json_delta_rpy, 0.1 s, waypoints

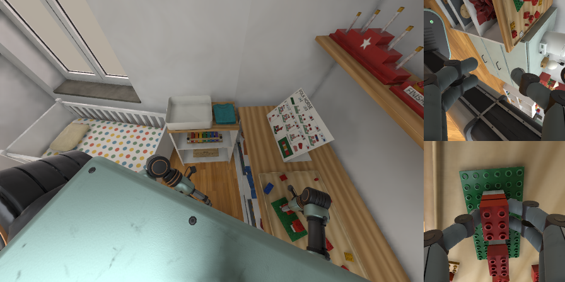R 366 -293 69, 2 -1 -100, 68 -74 2, 25, tips 0 -21 144, 12 21 146, -12 22 146. L 192 94 272, -10 -72 -68, -3 -68 73, 39, tips 0 29 146, 12 -28 147, -12 -28 147. Base. Camera 115 27 868, 50 21 -84, 39 -92 0

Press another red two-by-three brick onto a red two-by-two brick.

{"right": {"position": {"x": -0.2, "y": 0.0, "z": -8.0}, "rotation": {"roll": 0.0, "pitch": 0.1, "yaw": 0.0}, "grip": 0.09, "thumb": {"thumb_x": 0.0, "thumb_y": 24.0, "thumb_z": -10.1}, "index": {"index_x": 0.0, "index_y": -20.8, "index_z": -8.0}, "middle": {"middle_x": 0.0, "middle_y": -19.6, "middle_z": -6.2}}, "left": {"position": {"x": 0.1, "y": -0.7, "z": 0.0}, "thumb": {"thumb_x": 0.0, "thumb_y": -0.1, "thumb_z": 0.3}, "index": {"index_x": 0.0, "index_y": -0.4, "index_z": -0.8}, "middle": {"middle_x": 0.0, "middle_y": -0.4, "middle_z": -0.8}}, "base": {"forward": 0.0, "left": -0.2, "turn_left": 0.1}}
